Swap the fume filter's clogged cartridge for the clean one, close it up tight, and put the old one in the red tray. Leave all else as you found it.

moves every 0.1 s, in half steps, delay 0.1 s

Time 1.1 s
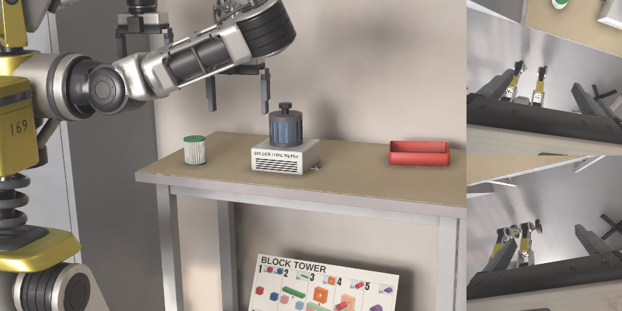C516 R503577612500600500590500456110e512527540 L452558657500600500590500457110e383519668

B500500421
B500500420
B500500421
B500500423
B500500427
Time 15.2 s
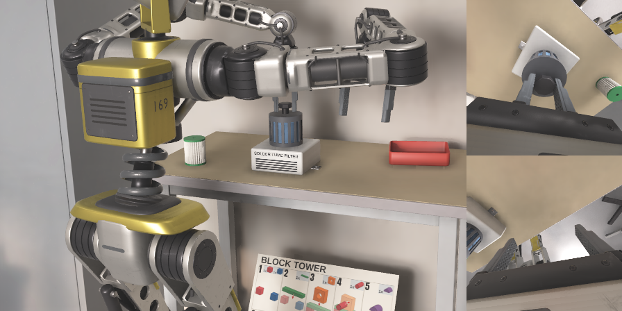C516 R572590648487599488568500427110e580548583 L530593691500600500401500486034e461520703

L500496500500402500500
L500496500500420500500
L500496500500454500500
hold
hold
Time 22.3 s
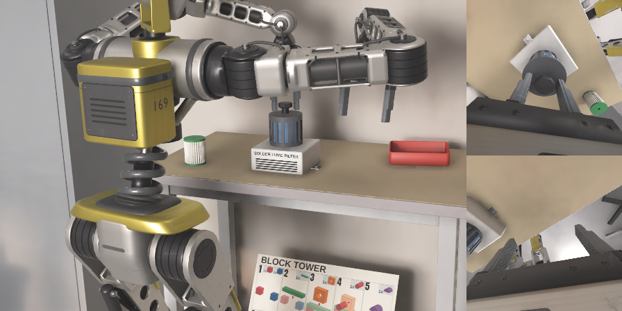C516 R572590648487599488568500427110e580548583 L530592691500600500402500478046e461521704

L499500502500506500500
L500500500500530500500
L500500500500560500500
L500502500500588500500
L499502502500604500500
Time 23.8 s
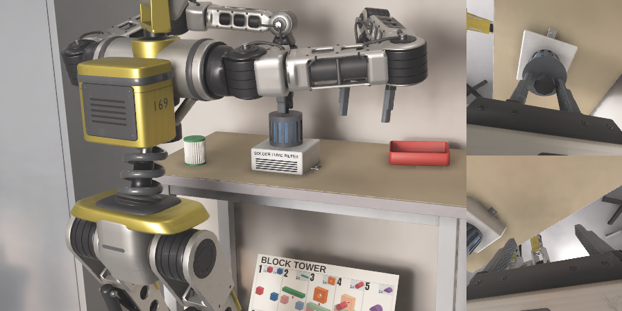C516 R572590648487599488568500427110e580548583 L530592691500600500556500583046e461533711

L500500500500612500500
L500500500500612500500
L500500500500612500500
L500500500500612500500
L500500500500612500500
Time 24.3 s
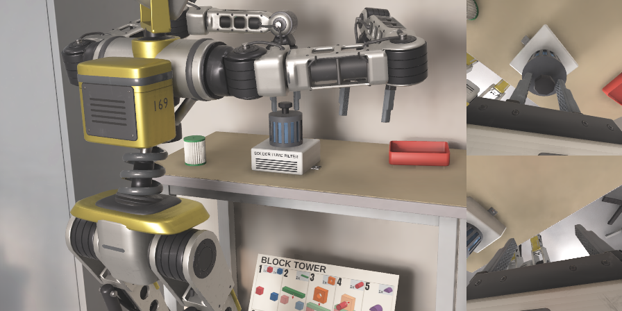C516 R572590648487599488568500427110e580548583 L530593691500600500600500494046e461537712

L500502500500612500500
L500502500500612500500
L500500500500610500500
L500500500502596501500
L500500500502576501500
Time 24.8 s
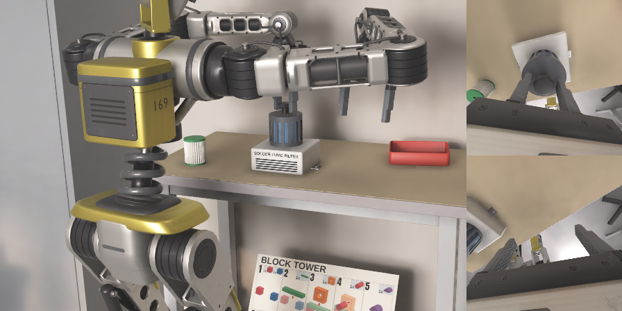C516 R572590648487599488568500427110e580548583 L530593691500600500547500412046e461540712

L501500498500544500500
hold
hold
L500500500500500500474
hold
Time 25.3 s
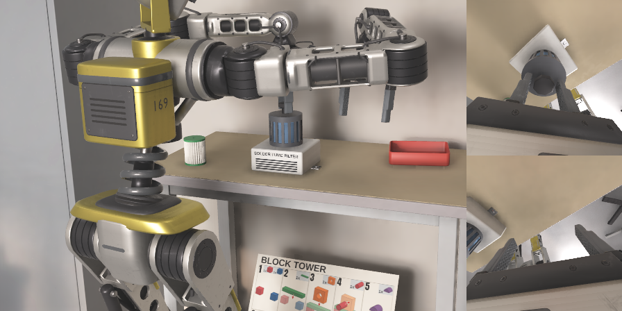C516 R572590648487599488568500427110e580548583 L530593691500600500521500402046e461540712

hold
hold
L500500500500496500500
L500500500500476500500
L501500498500450500500
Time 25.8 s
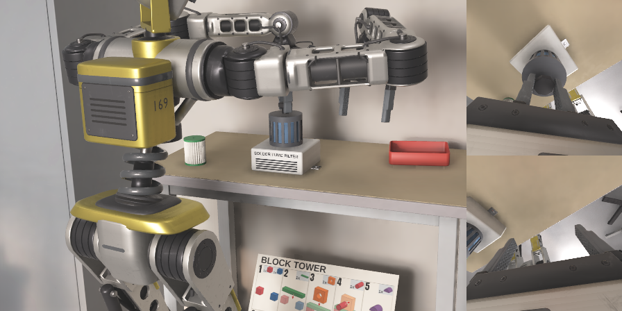C516 R572590648487599488568500427110e580548583 L530593691500600500528500404034e461540712

L501500498500420500500
L501500498500400500500e500484496
L501500498500390500500
L501500498500388500500
L501500498500388500500
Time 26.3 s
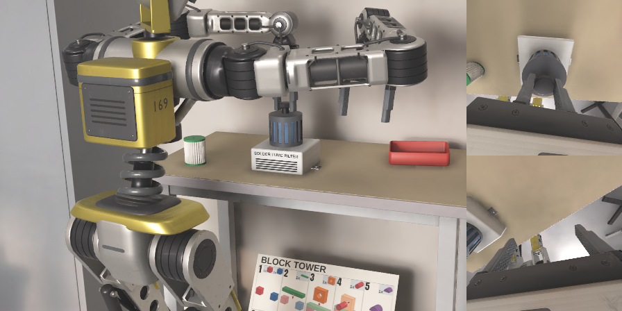C516 R572590648487599488568500427110e580548583 L530593691500600500593500462034e461537712

L501498498500388500500
L501498498500388500500
L501498498500388500500
L501498498500388500500
L501498498500388500500
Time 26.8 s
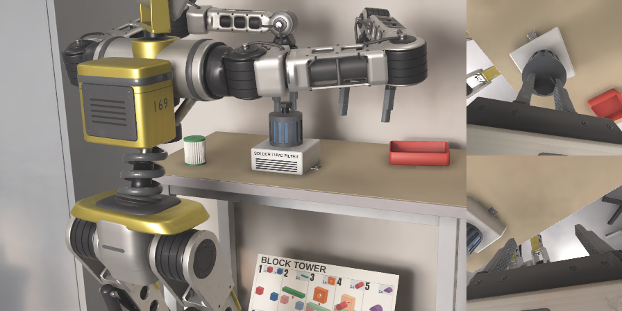C516 R572590648487599488568500427110e580548583 L530593691500600500580500561034e461534711

L501498498500388500500e499478493
L501498498500386500500
L501498498500386500500
L501498498500388500500
L501498498500388500500
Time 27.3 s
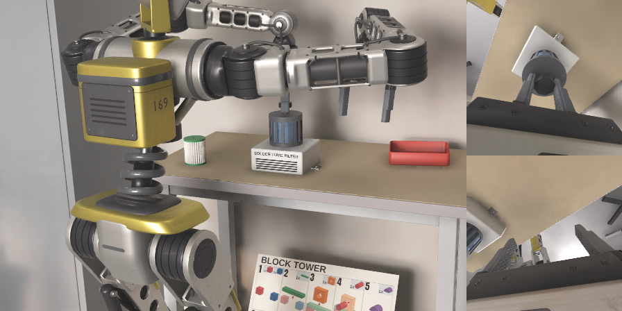C516 R572590648487599488568500427110e580548583 L530593691500600500487500599034e461530709

L501498498500388500500
L501498498500388500500
L500498500500388500500
L500498500500388500500
L500496500500388500500e499474484
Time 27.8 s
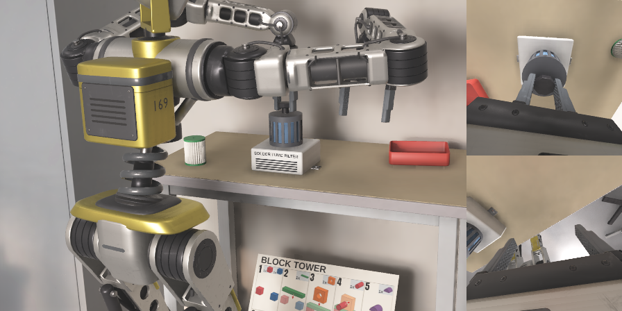C516 R572590648487599488568500427110e580548583 L530593691500600500408500539034e461525707

L500496500500388500500
L500496500500388500500
L500496500500388500500
L500496500500390500500
L500496500500410500500
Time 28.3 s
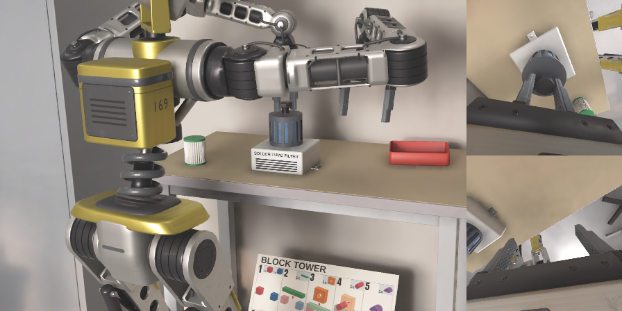C516 R572590648487599488568500427110e580548583 L530593691500600500419500441034e461519702

L500496500500434500500
L500496500500464500500
hold
L500496500500498500500
hold
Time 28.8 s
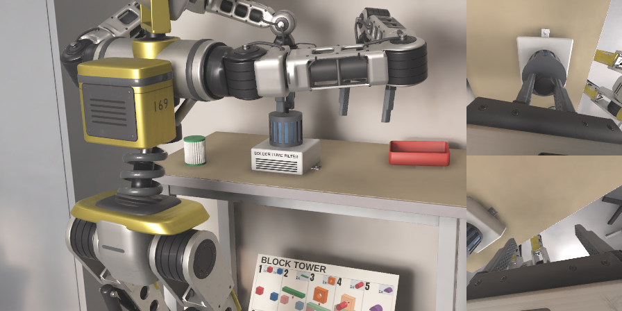C516 R572590648487599488568500427110e580548583 L530593691500600500441500419034e461517701

L500496500500500500512
hold
hold
hold
L498502499502504501500
L498502499502528501500
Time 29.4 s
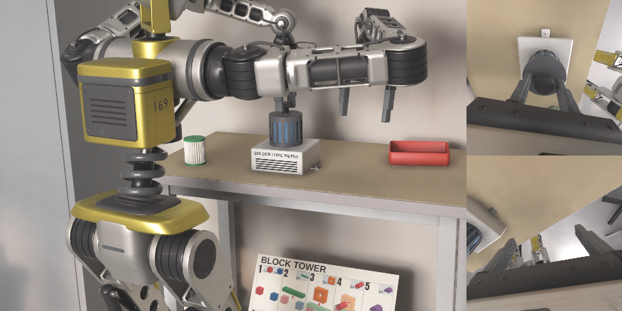C516 R572590648487599488568500427110e580548583 L530592691500600500441500420046e461517701

L500500500500556500500
L500500500500582500500
L500502500500600500500
L500502500500610500500
L500500500500612500500
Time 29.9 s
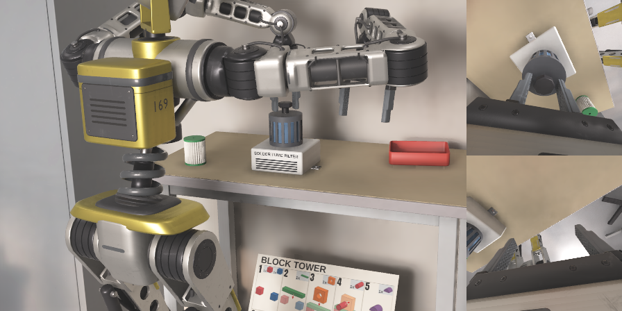C516 R572590648487599488568500427110e580548583 L530592691500600500401500484046e461522705

L500500500500612500500
L500500500500612500500
L500500500500612500500
L500500500500612500500
L500500500502612501500
